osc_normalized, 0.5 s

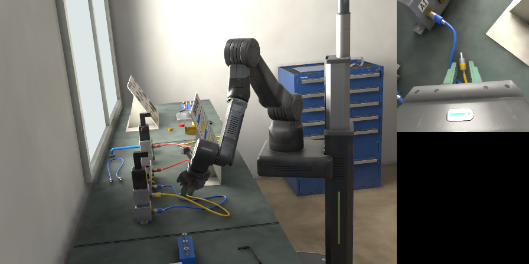R 372 437 17, 46 -30 -84, -54 -84 0, 27. Base. Camera -164 1883 678, 30 -92 -27, -95 -29 -8

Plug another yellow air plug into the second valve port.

[-0.009, 0.007, -0.002, 0.162, 0.255, 0.011, 0.51, 0.000, 0.000, 0.000]
